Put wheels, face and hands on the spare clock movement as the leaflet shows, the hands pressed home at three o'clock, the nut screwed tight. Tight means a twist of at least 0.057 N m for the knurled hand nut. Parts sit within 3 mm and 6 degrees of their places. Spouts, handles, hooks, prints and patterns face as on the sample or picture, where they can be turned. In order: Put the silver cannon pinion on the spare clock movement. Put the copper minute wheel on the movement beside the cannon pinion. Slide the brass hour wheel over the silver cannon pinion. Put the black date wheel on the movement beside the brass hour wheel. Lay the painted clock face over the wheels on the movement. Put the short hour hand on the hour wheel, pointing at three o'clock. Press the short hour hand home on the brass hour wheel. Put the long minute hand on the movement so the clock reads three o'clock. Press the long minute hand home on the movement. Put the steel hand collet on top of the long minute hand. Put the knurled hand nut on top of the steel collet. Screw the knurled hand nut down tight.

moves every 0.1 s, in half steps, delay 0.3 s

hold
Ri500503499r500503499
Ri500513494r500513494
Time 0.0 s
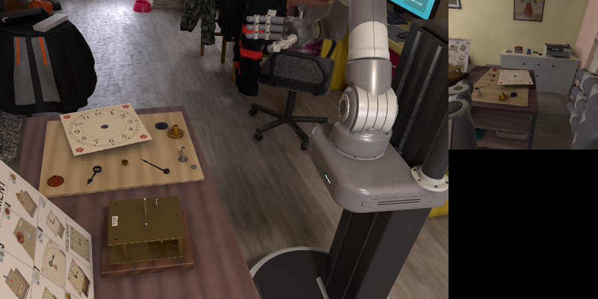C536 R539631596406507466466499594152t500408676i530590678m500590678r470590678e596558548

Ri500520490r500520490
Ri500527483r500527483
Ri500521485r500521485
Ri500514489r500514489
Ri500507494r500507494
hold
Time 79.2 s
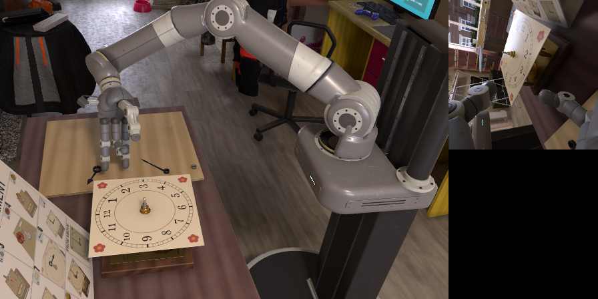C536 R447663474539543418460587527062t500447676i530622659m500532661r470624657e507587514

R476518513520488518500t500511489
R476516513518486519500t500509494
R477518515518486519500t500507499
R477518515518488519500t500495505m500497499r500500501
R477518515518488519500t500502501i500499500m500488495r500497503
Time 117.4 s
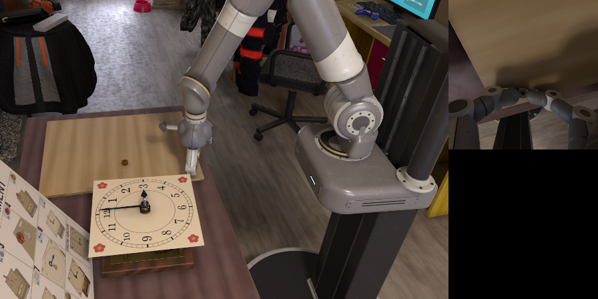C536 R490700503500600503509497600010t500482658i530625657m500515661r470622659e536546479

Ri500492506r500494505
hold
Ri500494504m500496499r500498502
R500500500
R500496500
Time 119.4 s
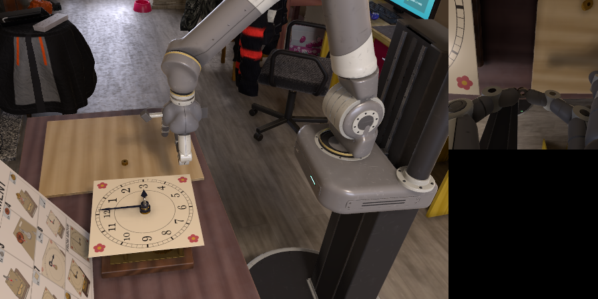C536 R481671477499600504474496596009t500482658i530606671m500514660r470611668e556536472

R470470406500478500500
R471470408498478500500
R470472412498478500500
R473478418500480498500
R477486429500482500500
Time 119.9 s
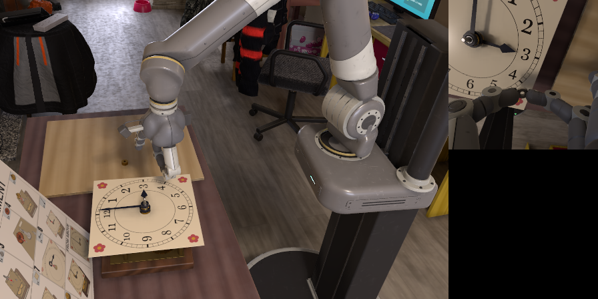C536 R472662450498600504454496589009t500482658i530606671m500514660r470611668e554538466

R483496448498484500500
R490502471498488500500
R493506487498494500500
hold
R500502500
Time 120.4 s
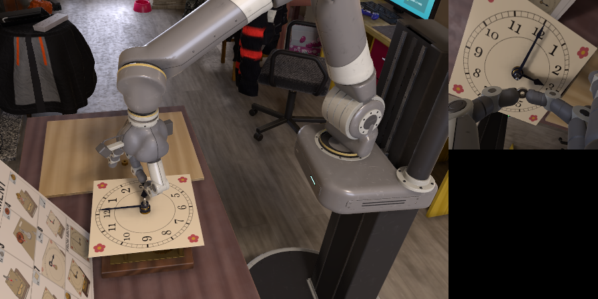C536 R466657430498600503438496578009t500482658i530606671m500514660r470611668e548541459

hold
hold
R500500500500498500500
hold
hold
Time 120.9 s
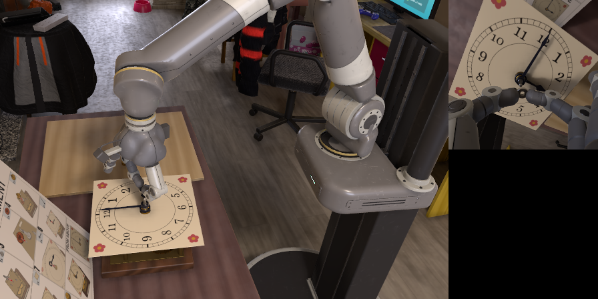C536 R465658428498600503436497577009t500482658i530606671m500514660r470611668e547542459

R502506498
R502512498
R502516498
R500518498
R502518500
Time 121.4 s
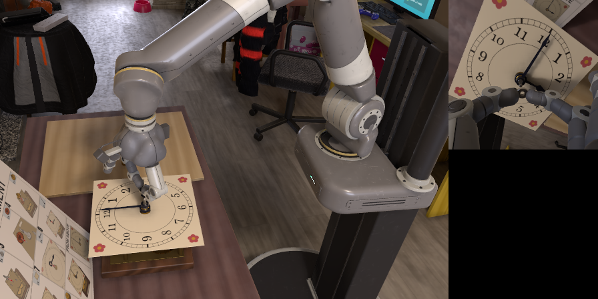C536 R465659428498600503435497576009t500482658i530606671m500514660r470611668e547542459

R502518502
R502518502
R500520500
R500518500
R500512500
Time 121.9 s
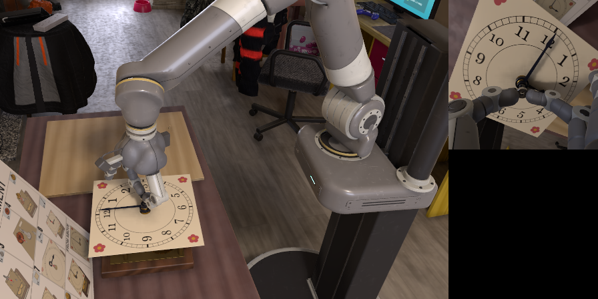C536 R465663428498600503435497576009t500482658i530606671m500514660r470611668e545543458

hold
R500502500
hold
hold
Rt500502499m500497498
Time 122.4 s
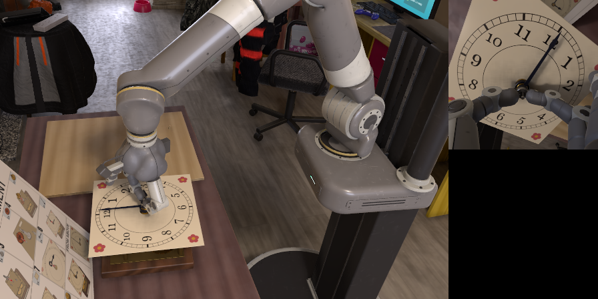C536 R465667428498600503435497576009t500482658i530606671m500514660r470611668e544544457

Rt500501500m500499500r500501500
Rt500499500m500501500
Rt500497500m500502500
Rt500496500m500504500r500500501
Rr500500501
Rt500499500i500507495m500503500r500504497
Ri500513491r500507494
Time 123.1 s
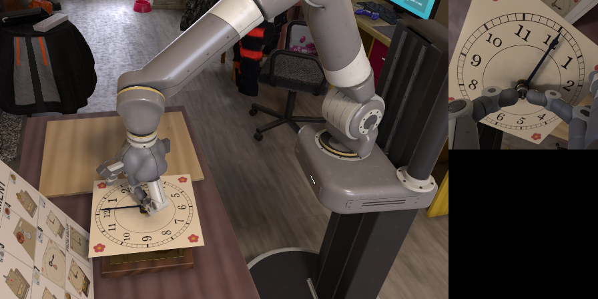C536 R465667428498600503435497576011t500481658i530606671m500515660r470611668e544544457

Ri500514490r500510492
R500498500i500511492r500509492
Ri500507494r500507494
R500496500
R500490500r500502498
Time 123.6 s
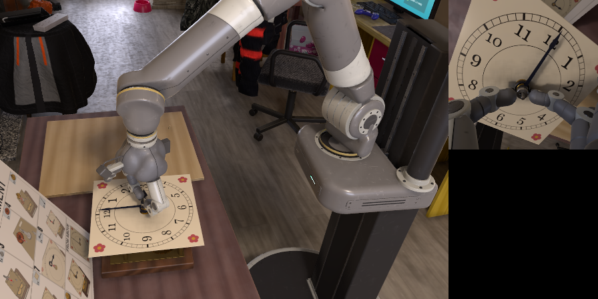C536 R465668427498600503435497576017t500478658i530617663m500519660r470617663e543544457

R500474500i500504496
R500460500
R500462500
R500470500
R500484500
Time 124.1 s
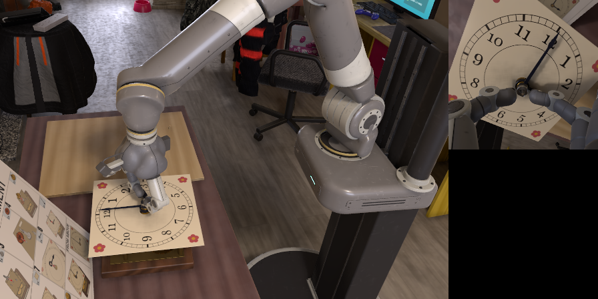C536 R465665427498600503435497576017t500478658i530620661m500519660r470624657e545544457

hold
hold
R496502511500498500500t500496500m500504500
R491506526500494500500
R481512549500488500500t500497500
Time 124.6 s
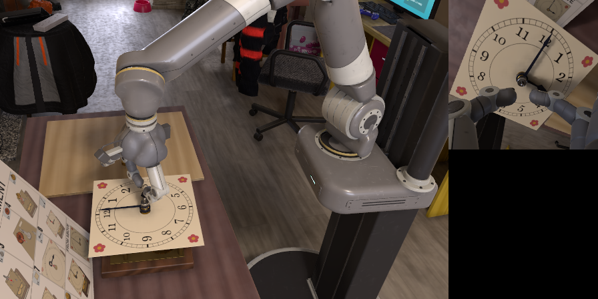C536 R465658427498600502435497576017t500478658i530621660m500519660r470624657e547542459

R473518569500484500500
R469524586500480500500
R465526597500476500500
R463526599500474500500
R461526600500474500500
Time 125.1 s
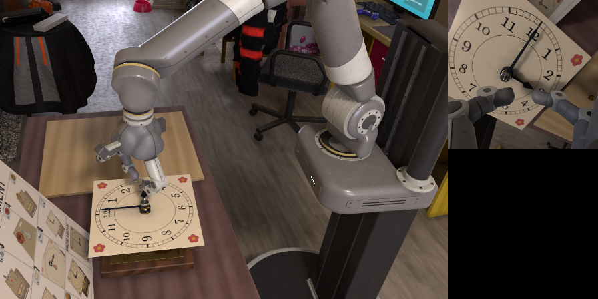C536 R461660437498600502429497571024t500475658i530621660m500523660r470624657e545542462

R461526600500476502500
R461524600500476502500
R464526601500476500500
R463526599500476500500
R463526599500474502500
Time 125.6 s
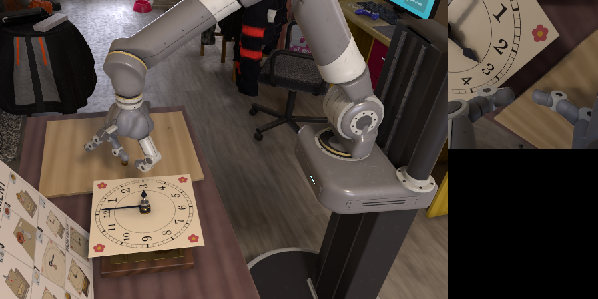C536 R451668465497600502414497551025t500475658i530621660m500523660r470624657e536546471

R465528595500474502500
R470538582500476502500
R475548566502476502500
R484552542502478502500
R492552520500482502500
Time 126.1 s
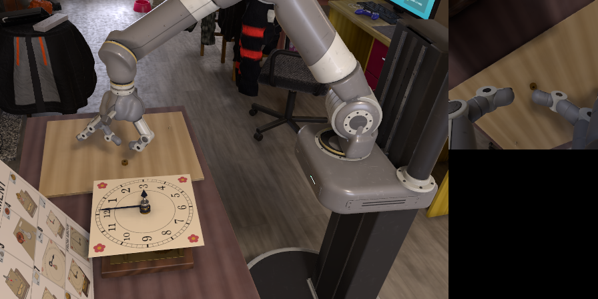C536 R441675492497600500404497529025t500475658i530621660m500523660r470624657e526553483

R495540507500488502500
R498526502500492500500
R502514500500496500500
hold
hold
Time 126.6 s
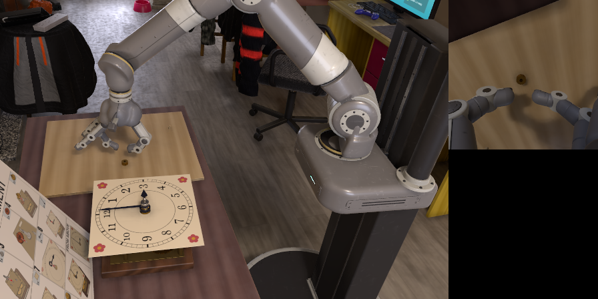C536 R437689503497600500401497510025t500475658i530621660m500523660r470624657e518561490

hold
hold
R500508500
R500520498
R500534498
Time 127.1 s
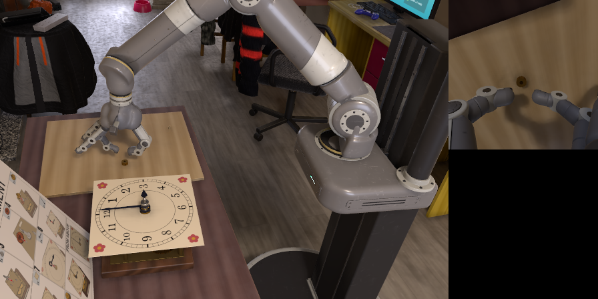C536 R437690502497600500400497509025t500475658i530621660m500523660r470624657e518562490

R502538498
R502530500
R500516500
R500508500
hold
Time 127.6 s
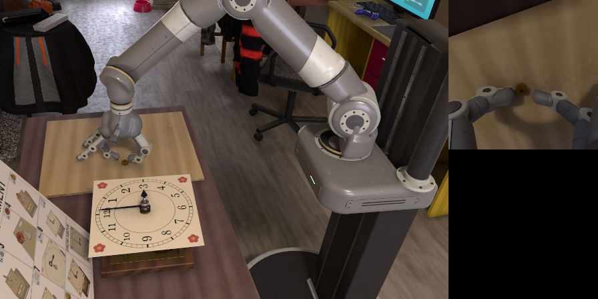C536 R437698502497600500400497509025t500475658i530621660m500523660r470624657e515565491

hold
Rt500506500i500504497m500495500
hold
Rt500506500m500495500
Rt500504500m500495500
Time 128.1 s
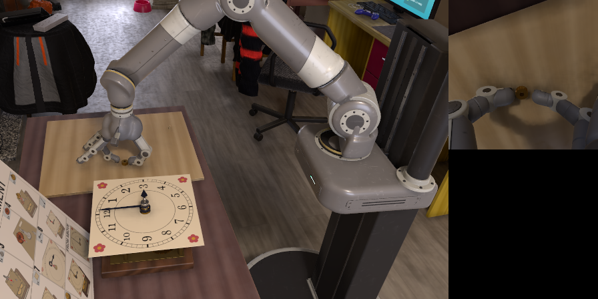C536 R437699502497600500400497509024t500475658i530621660m500523660r470624657e514566491

Rt500503500m500498500
Rt500499499i500499501m500497498r500499501
Rt500500498i500494505m500495497r500495504
Ri500493506r500493506
Rt500503498i500492506m500495498r500492506
Rt500503499i500492506r500492506
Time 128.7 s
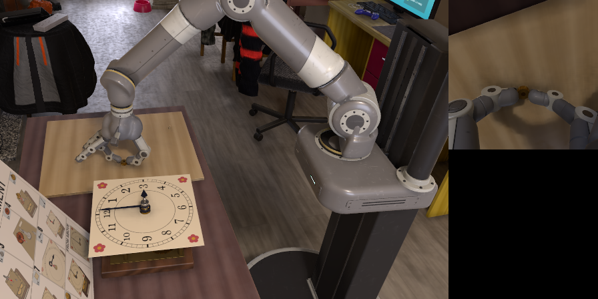C536 R437699502497600500400497509014t500481658i530624657m500518661r470624657e514566491

Ri500492506r500492506
Ri500492505r500493505
R500494500i500493504r500493505
R500486500i500495503r500492505
R500470500t500503499i500495503m500497499
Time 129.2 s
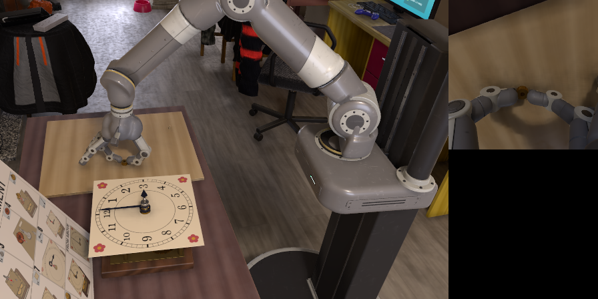C536 R437699502497600500400497509013t500480658i530613666m500516660r470613666e514566491

R502452500
R505434493500496500500
R507424482500492500500
R513428463500486500500
R521440445500478500500
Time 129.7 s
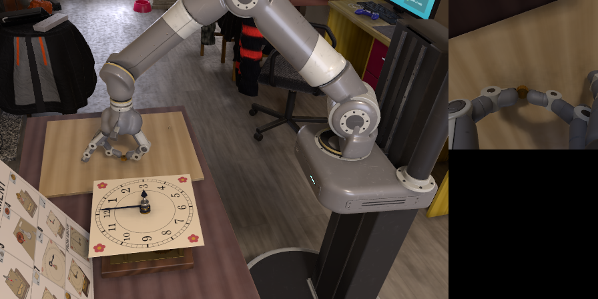C536 R437693502496600500400496509012t500481658i530604672m500516660r470604672e517563490

R528454427502472498500
R532464416502466498500
R532470410500464498500
R533468412500464498500
R535468411500464500500
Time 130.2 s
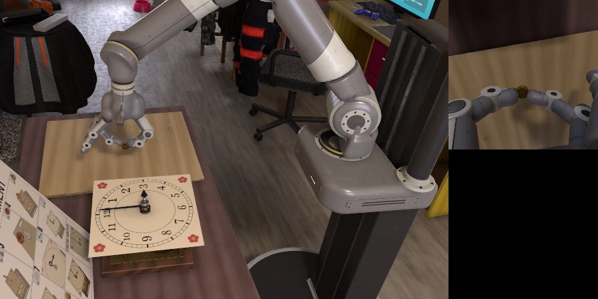C536 R442675490496600500400496492012t500481658i530603672m500516660r470603672e527552485

R534470409500464500500
R534470409500464498500
R532470410500464498500
R532468410500464498500e522488489
R534468409498464498500
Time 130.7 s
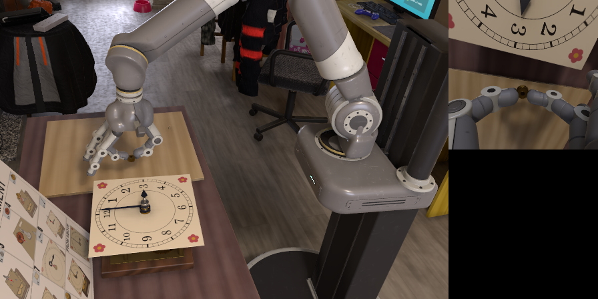C536 R451666465496600499409496458012t500481658i530603672m500516660r470603672e537545479

R533472413500466500500
R532478416500466500500
R526486429500472498500
R518494449500480498500
R510504471498488498500
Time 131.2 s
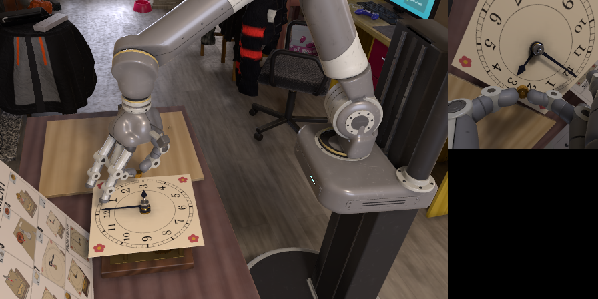C536 R461658440497600498429496430012t500481658i530603672m500516660r470603672e543542474

R505508487498494500500
hold
R502502498
hold
hold
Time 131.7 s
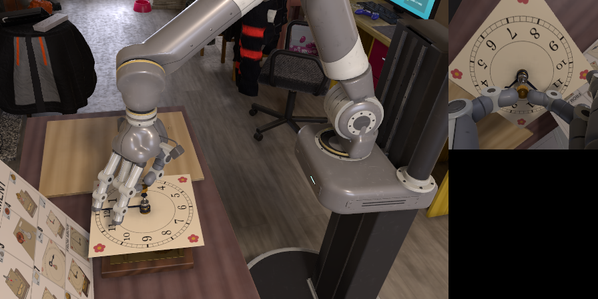C536 R465657428498600497443497418012t500481658i530603672m500516660r470603672e544542471

hold
R500504500
R502510500
R502516500
R502518500
R500516500
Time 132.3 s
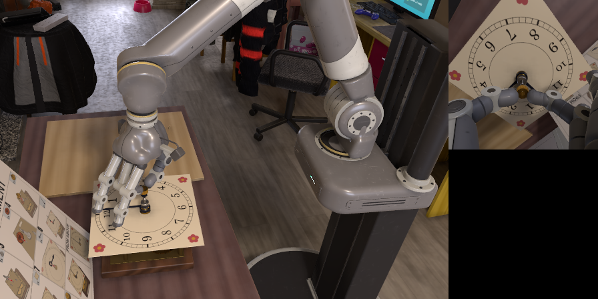C536 R465658427498600497443496418012t500481658i530603672m500516660r470603672e543542471

R498514500
R498512500
R498510500
R500508500
R500506500
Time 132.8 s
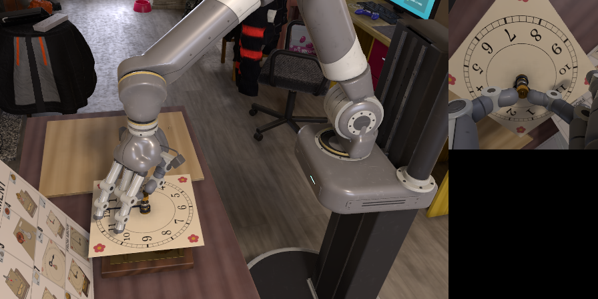C536 R465663427498600497443497418012t500481658i530603672m500516660r470603672e541543471

Rm500495498
R500504500
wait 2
R500502500504500497500
R500500500505506495500i500501499m500496499r500501499
R500500500504538497500i500502499r500502499
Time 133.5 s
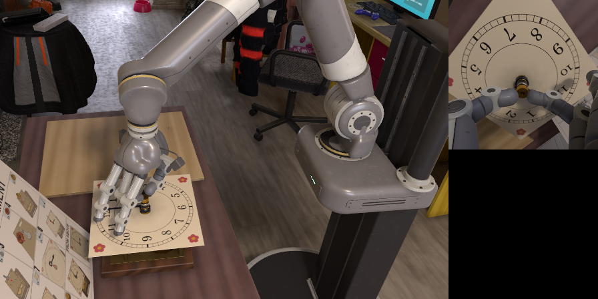C536 R465664427498600497443496418012t500481658i530603672m500515660r470603672e541543471

R500500500502574500500t500502499i500504498m500497499r500503498
R502500500502590500500i500504498r500503498
R500500500500592500500i500503498r500503498
R500500502500592500500r500503498
R500500502500592500500i500502499
